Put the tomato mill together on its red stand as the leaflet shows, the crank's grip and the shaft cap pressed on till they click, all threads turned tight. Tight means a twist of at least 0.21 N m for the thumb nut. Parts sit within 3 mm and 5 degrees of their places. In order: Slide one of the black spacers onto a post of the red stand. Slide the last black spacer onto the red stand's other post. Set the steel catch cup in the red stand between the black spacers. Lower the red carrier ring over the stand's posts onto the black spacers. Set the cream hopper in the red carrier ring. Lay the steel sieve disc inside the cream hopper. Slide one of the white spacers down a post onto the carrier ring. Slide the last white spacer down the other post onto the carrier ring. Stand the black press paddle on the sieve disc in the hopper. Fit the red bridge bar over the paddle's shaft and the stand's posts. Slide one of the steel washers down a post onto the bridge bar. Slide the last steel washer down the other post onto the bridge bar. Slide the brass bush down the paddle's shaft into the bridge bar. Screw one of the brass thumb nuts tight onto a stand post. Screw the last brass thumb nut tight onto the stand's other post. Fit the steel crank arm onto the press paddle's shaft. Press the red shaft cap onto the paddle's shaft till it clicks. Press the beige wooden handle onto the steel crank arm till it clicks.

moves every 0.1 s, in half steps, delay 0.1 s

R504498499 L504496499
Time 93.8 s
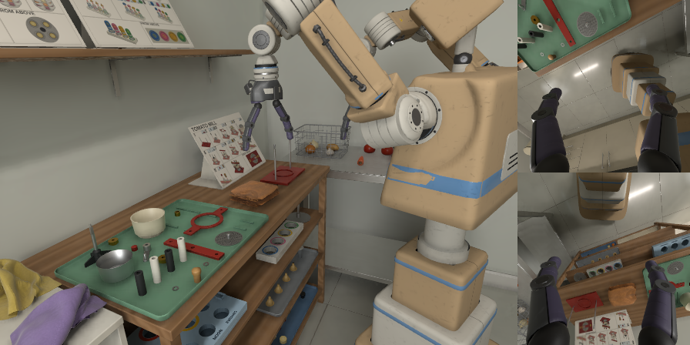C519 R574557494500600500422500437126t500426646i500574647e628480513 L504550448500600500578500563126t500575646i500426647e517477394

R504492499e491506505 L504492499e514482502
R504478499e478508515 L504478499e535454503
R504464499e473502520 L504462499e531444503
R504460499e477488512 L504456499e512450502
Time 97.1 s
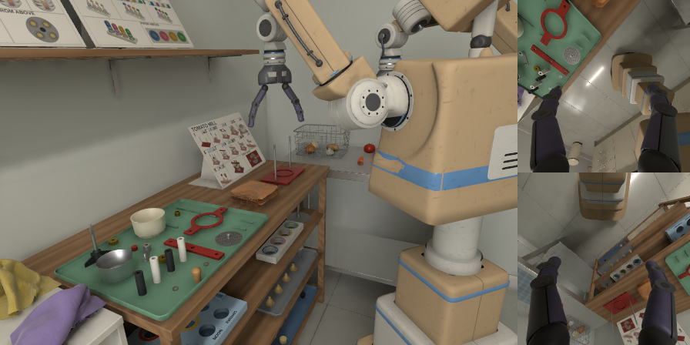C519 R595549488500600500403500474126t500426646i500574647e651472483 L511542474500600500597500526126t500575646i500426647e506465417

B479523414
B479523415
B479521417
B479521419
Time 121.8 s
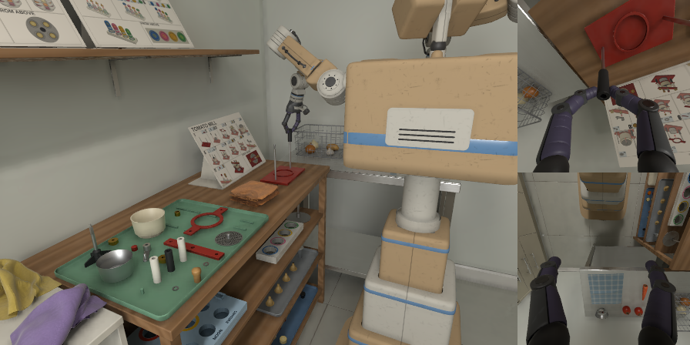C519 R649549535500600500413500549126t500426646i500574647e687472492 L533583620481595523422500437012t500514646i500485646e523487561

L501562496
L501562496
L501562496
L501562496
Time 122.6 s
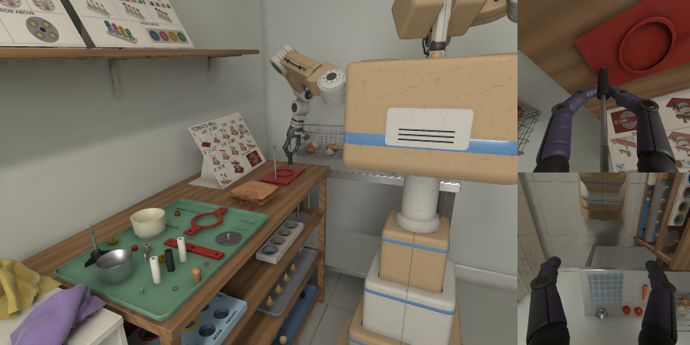C519 R649549536500600500413500549126t500426646i500574647e687472492 L533610620481595523422500437013t500514646i500485646e525502571

L499518496
L499506496
hold
hold
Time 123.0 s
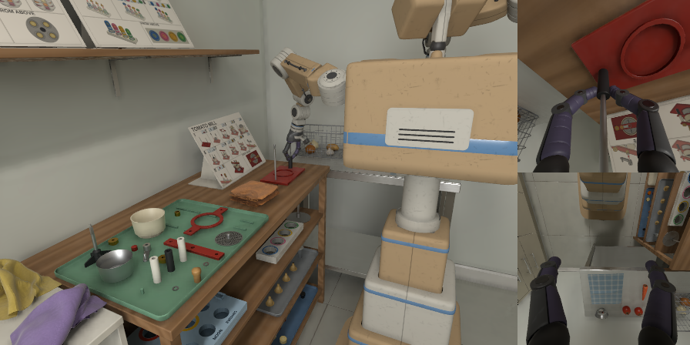C519 R649549536500600500413500549126t500426646i500574647e687472492 L533614620482595524422501437013t500514646i500485646e526505573

Lt500489496i500516494
Lt500496499i500506498
Lt500501500i500499500
Lt500503500i500497500
L502496498t500505500i500496500
Lt500507500i500495500
Lt500505500
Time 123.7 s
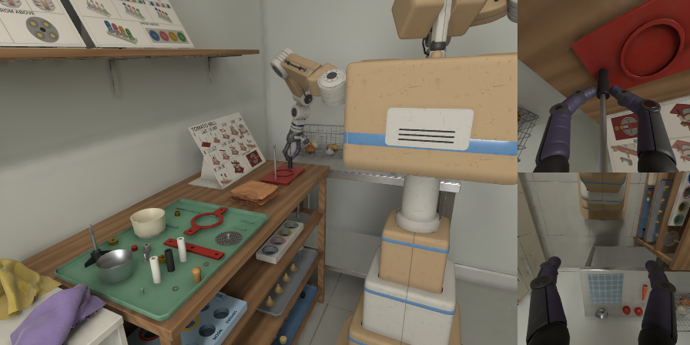C519 R649549536500600500413500549126t500426646i500574647e687472492 L533614620482595524422501437019t500518646i500482646e526505572

Lt500502500
hold
hold
hold
L501478496t500502500i500498500
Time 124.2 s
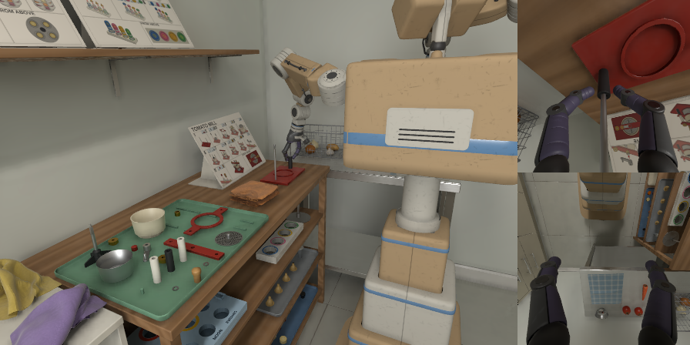C519 R649549536500600500413500549126t500426646i500574647e687472492 L533614620482595524422501437028t500522646i500478646e526505573

L501456496
L499430496
L500410498
L502398498
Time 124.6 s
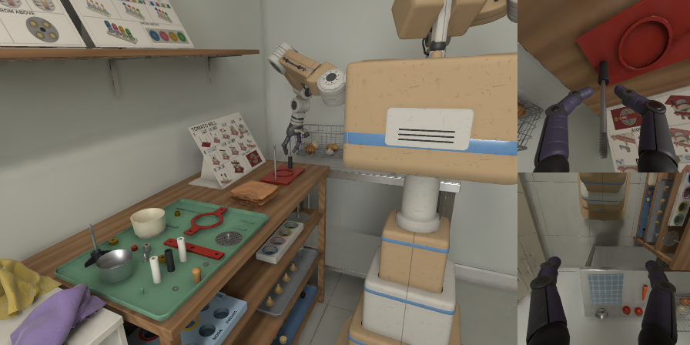C519 R649549536500600500413500549126t500426646i500574647e687472492 L533604620482595524422501437031t500524646i500476646e524501570

L502394498e504442471
L499396496
L499402496
L501422496
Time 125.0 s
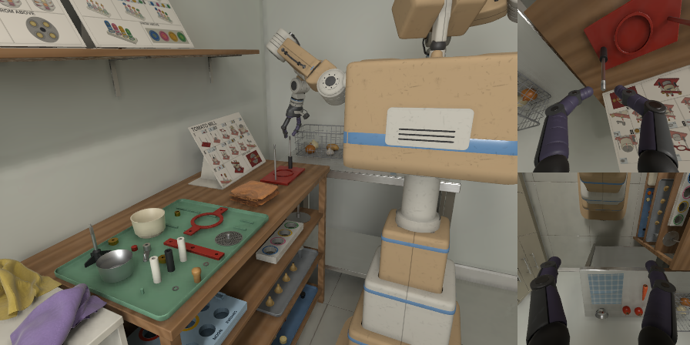C519 R649549536500600500413500549126t500426646i500574647e687471492 L533583620482595524422501437032t500524646i500476646e522489563

L502448498
L500474498
L500490498
hold
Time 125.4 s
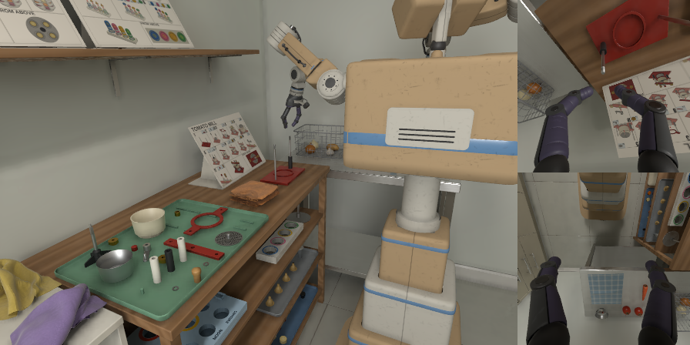C519 R649549536500600500413500549126t500426646i500574647e687472493 L533574620482595524422501437032t500524646i500476646e523484559

hold
hold
B494501500
B482503501
B470504501
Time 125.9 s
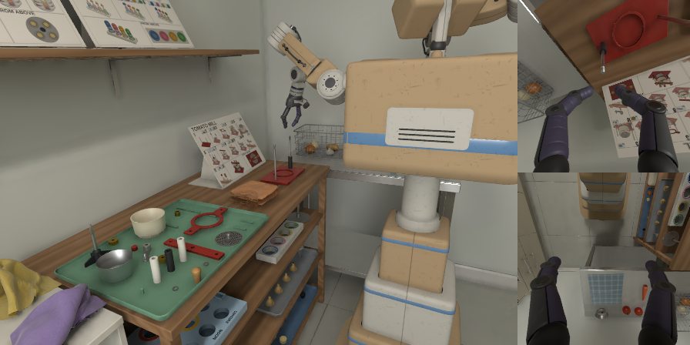C519 R649549535500600500413500549126t500426646i500574647e686472492 L533574620481595523422500437032t500524646i500476646e522484558

B458506502
B448508502
B441509502
B435509503
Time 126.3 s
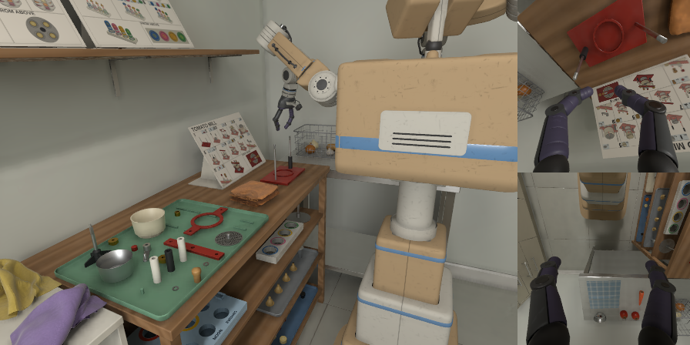C519 R638549522500600500412500548126t500426646i500574647e676471479 L521574605482595524422501437032t500524646i500476646e511484544

B436509503
B437509503
B442508502
B449507502
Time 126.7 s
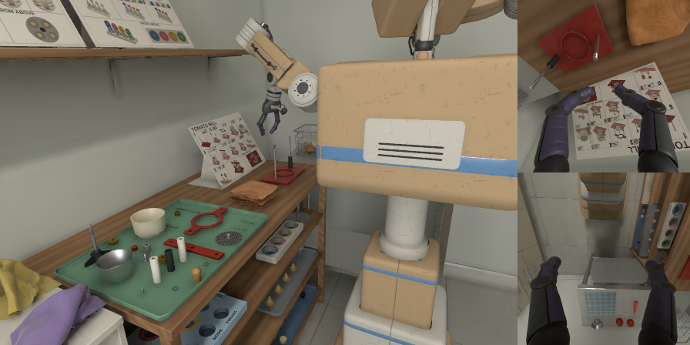C519 R621549500500600500412500547126t500426646i500574647e660471458 L504574583481595524423501436032t500524646i500476646e495484522

B458506502
B471505501
B483503501
hold
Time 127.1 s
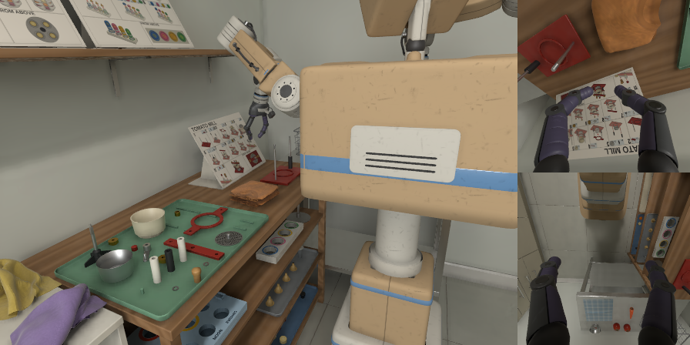C519 R610549486500600500412500547126t500426646i500574647e649472444 L492574568481595524423501436032t500524646i500476646e484484508

hold
hold
hold
hold
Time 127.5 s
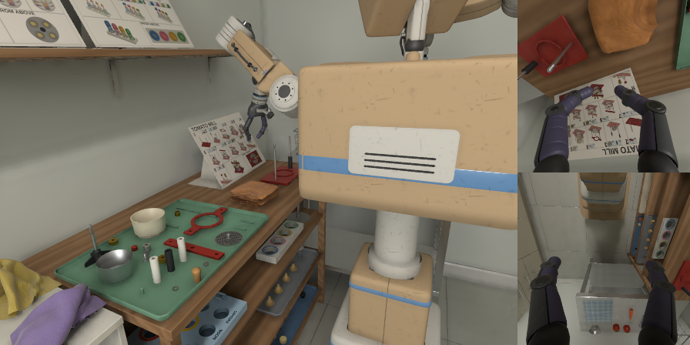C519 R610549486500600500412500547126t500426646i500574647e648472443 L492574568481595523423500436032t500524646i500476646e483484506

hold
hold
hold
hold
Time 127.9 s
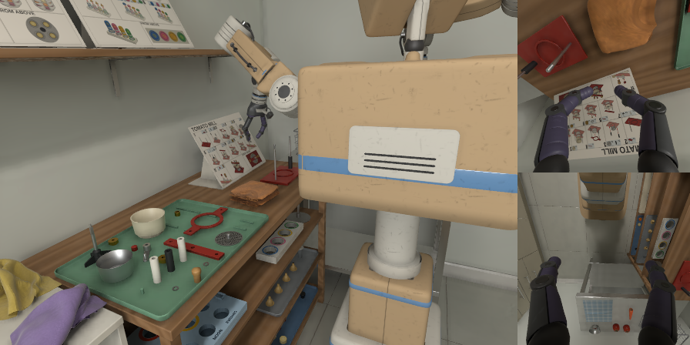C519 R609549485500600500412500547126t500426646i500574647e648472443 L491574567481595523423501436032t500524646i500476646e483484506

hold
L499494494
L497492492
L489494483
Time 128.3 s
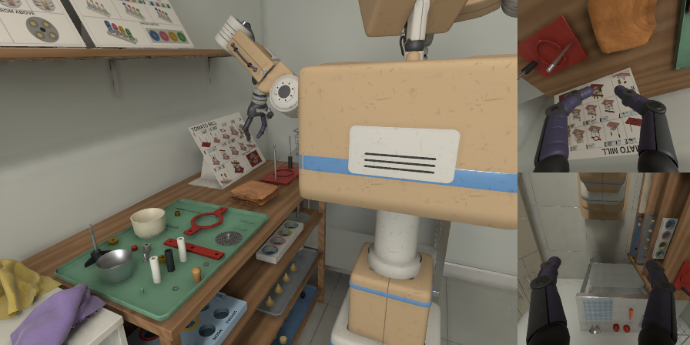C519 R610549485500600500412500547126t500426646i500574647e648472443 L491574567481595523423500436032t500524646i500476646e483483506

L479498471
L469504456500496500500
L459508442500490500500
L452516426500480502500
